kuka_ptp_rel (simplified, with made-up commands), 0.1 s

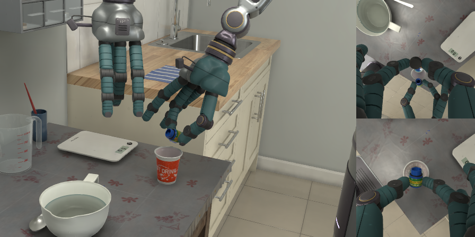R joints 51 43 28 117 -41 12 40, 620 -303 148, 29 36 -89, 80 -60 1, 26, tips 0 -28 231, 37 124 232, 0 26 235, -37 124 232. L joints -52 79 -55 65 38 66 134, 762 -175 275, 0 4 -100, 60 -80 -3, 24, tips 0 28 231, 37 -125 232, 0 -25 234, -37 -125 232. Torso joints 211. Camera 225 861 641, 31 -89 -34, -93 -35 7

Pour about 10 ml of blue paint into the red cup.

R: PTP_REL {A1 -4.58, A2 -0.58, A3 -3.19, A4 -0.60, A5 -1.39, A6 1.74, A7 3.77}
R: GRIP(10.3)
L: GRIP(9.1)
